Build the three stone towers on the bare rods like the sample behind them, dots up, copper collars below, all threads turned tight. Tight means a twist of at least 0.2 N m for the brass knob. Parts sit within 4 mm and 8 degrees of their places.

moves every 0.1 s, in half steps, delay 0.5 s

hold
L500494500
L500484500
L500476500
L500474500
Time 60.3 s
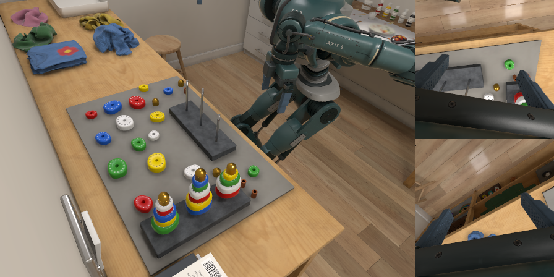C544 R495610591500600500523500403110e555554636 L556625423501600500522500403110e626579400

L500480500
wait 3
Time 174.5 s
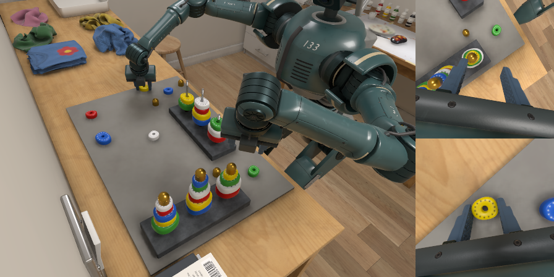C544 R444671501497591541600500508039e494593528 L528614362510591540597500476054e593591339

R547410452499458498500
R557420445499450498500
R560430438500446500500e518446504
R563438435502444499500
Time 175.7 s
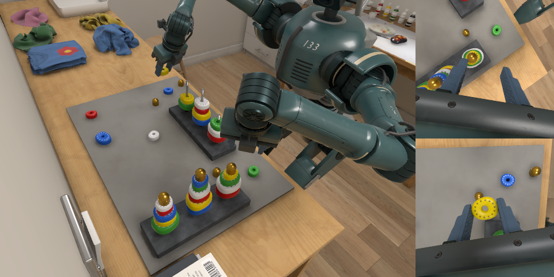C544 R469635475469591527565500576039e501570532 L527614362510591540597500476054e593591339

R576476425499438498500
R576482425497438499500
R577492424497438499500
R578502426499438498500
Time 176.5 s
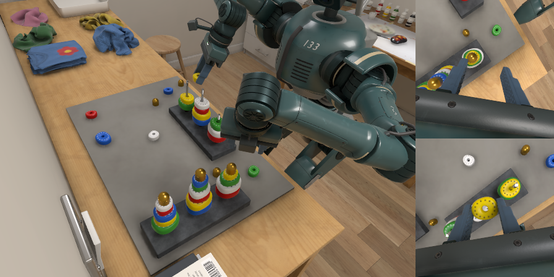C544 R501622443460591491479500598039e505561521 L528614362510591540597500476054e593591339

R505522497
R500506500
hold
hold
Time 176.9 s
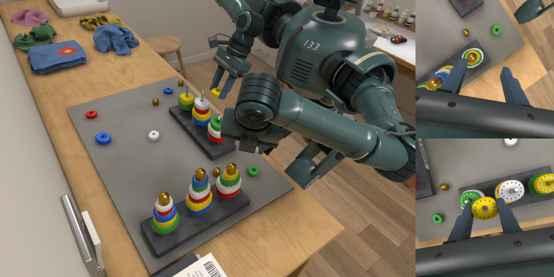C544 R515627430466591478444499583039e504564511 L528614362510591540597500476054e593591339

R499502489
R499504478
R500506466
R498508462
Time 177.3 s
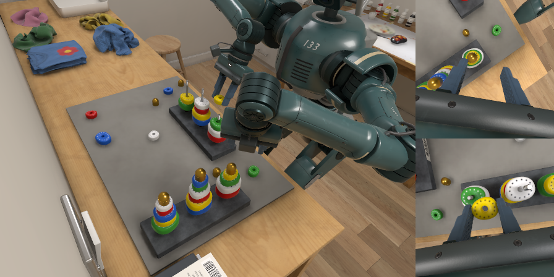C544 R516631429467591476441500581039e503565508 L528614362510591540597500476054e593591339

R497512470
R499516480
R500518491
R502520499
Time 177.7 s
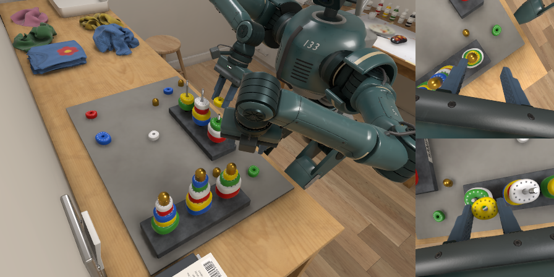C544 R515632426467591476441500581039e503566506 L528614362510591540597500476054e593591339

R501526502
R501530502
R500530500
R502524499500500500510
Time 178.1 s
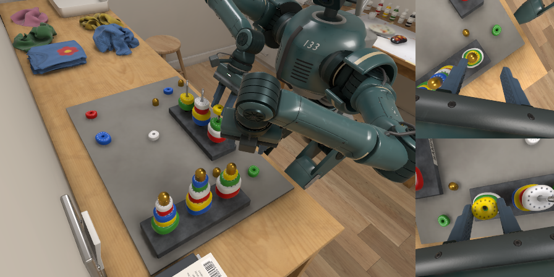C544 R515634420467591476441500581039e504567500 L528614362510591540597500476054e593591339

R500514500
hold
hold
hold
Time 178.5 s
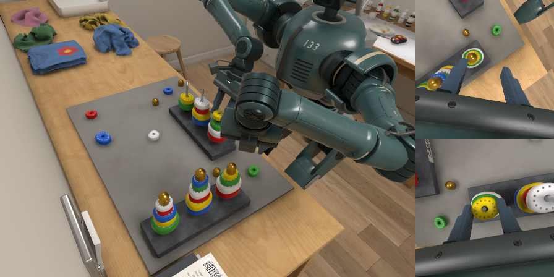C544 R515640420467591476441500581039e503570499 L527614362510591540597500476054e593591339

R500500500
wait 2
R500484500 L505506509500502500500
R499464503 L512518523500506500500
R491444512500506500500 L524544541498514501500
R481434528500512500500 L534572554498518501500
R465432553500524500500e507464560 L539594563500522500500
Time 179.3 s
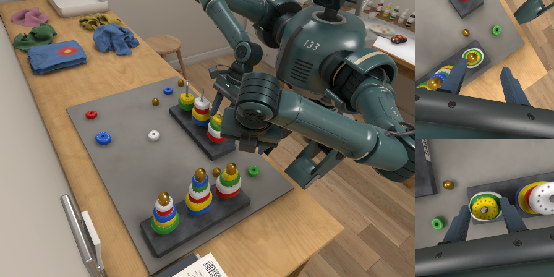C544 R515643420467591476441500581049e503572498 L528614362510591540597500476054e593591339

R451442578500534500500e507466576 L540602567502522499493
R445454591500538500500 L539604568500522500500
R443462597502538499500 L538602566500520500500
R439470598503538501500 L536600558500518500500
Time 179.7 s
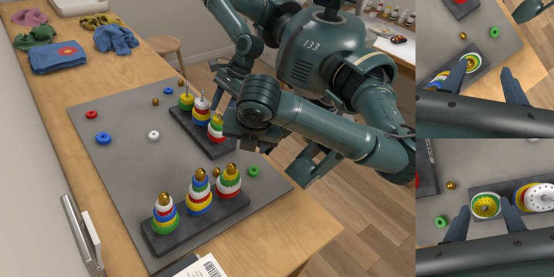C544 R514636421467591477443500582049e503569500 L530619367512591539596500471054e595593338

R438472599503538501500 L528590548500516500500e497520499
R439476601500536500500e513502584 L518566533500512500500e494514501
R441478602500536500500 L509540518
R439482603501534502500 L505520509
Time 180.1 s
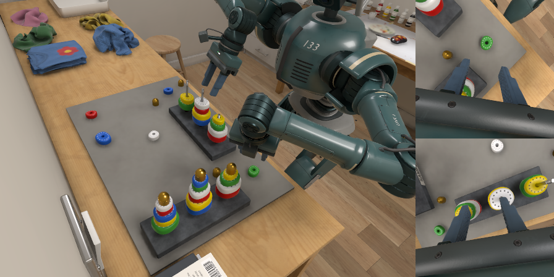C544 R506623436462591484462501592049e504562516 L539640381518591536590500456047e599601336

R439488603503532501500
R436488605503530501500
R438490604503526501500e524524569
R443494597501520502500e524524562
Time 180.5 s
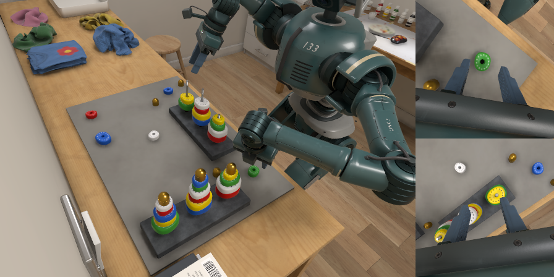C544 R493617458460592495488501599049e506563534 L545659391522592534584500446047e599606336

R450496584500516500500e521526552
R462500561e514522535
R477502537 L500502500500502500500
R491500516
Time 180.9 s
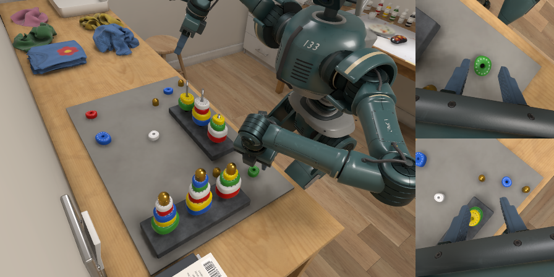C544 R480614480460591505513500599049e510567552 L546662393522591534584500446047e599607336

R498500505501502502500
hold
hold
L500516500
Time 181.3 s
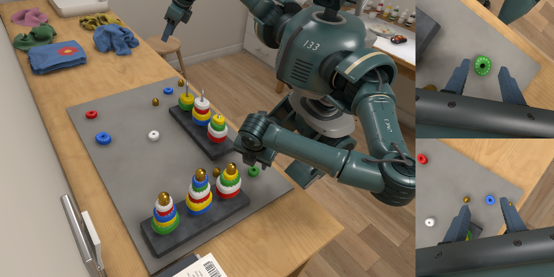C544 R470613498461592509524500597049e514572563 L545662393522591534584500446047e599607336

L501532502
L501542502
L501542502
L501532502
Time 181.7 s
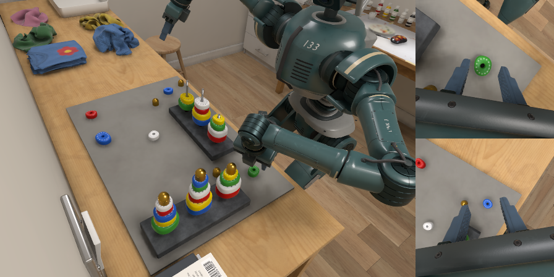C544 R468613500461591510525500597049e515573564 L545662393522592534583500445047e598607336

L500520500500500500460
L500510500500498500460
L500502500500498500460
L500500500500500500467
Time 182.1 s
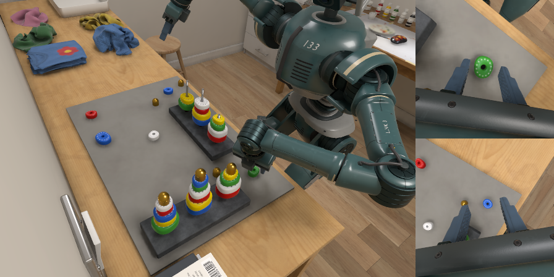C544 R468613500460591510525500597049e515573564 L546667393522592534584500445047e598609337

L500496500
L500480500
L496460505501496502500
L484434517501482502500
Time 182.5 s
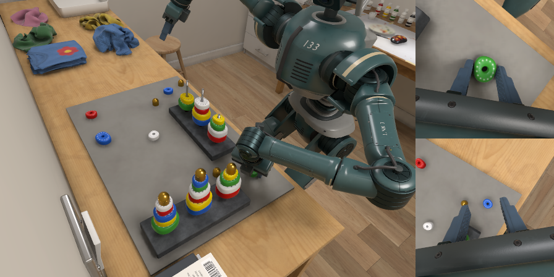C544 R468613500460591510525500597049e515573564 L546672393522591534584500445034e598611337

L472416533500466500500e485468501
L459410547499456498500
L451414553502448499500
L449420557503446501500
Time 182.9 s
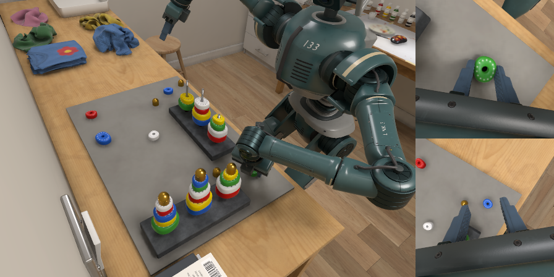C544 R468613500461591510525500597049e515573564 L546671393522591534584500445033e598611337

L446424561500444500500
L443428563500444500500
L439434564500444500500
L438438567503444501500e440452532
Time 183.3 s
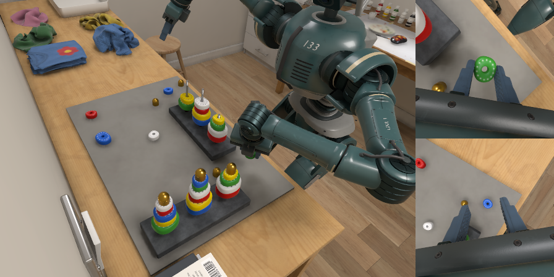C544 R468613500460591510525500597049e515573564 L540654399514592537594500465033e595605337

L437444568503446501500e438450538
L437454568500454500500e434452547
L442466565500464500500
L457482550500478500500
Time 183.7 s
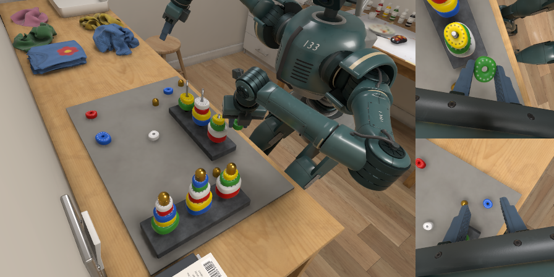C544 R468613500460591510525500597049e515573564 L529638412498592540600500505033e585598340

L471492534501490502500
L486498517501496502500
L496500505
hold
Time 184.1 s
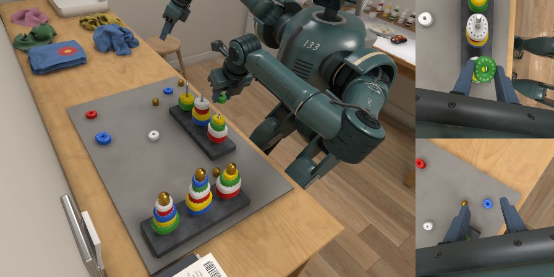C544 R468613500460591510525500597049e515573564 L515626427483592537591500542033e571588349

hold
hold
L497502506
L489504513
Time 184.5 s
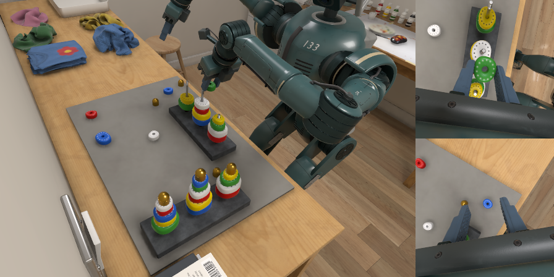C544 R468613500461591510525500597049e515573564 L508623435479591535586500551033e564584355

L483506518
L480508522
L484512520
L489514513
L494516506
